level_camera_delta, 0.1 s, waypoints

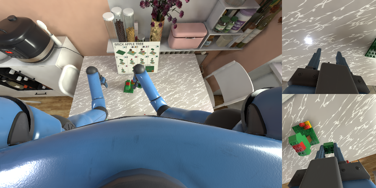R -11 729 381, 1 100 0, 97 0 -23, 31. L -352 785 408, 0 100 0, 100 0 -9, 52. Base. Camera 857, 0 92 38, 100 0 0

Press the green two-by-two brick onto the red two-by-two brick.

R432488521500490501470 L500500499500501500500 B500499500
